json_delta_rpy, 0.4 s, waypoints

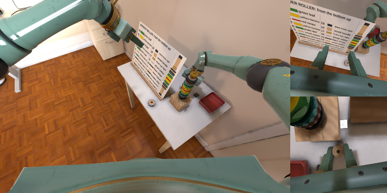R 550 -276 756, -22 26 -94, 77 64 0, 24. L 580 12 1069, 35 -55 -76, -84 -54 0, 48. Base. Camera 146 -3 1330, 53 -2 -85, -5 -100 0

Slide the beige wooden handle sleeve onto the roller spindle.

{"right": {"position": {"x": -2.0, "y": -12.7, "z": 44.3}, "grip": 0.00}, "left": {"position": {"x": -0.2, "y": 0.0, "z": 0.2}}}
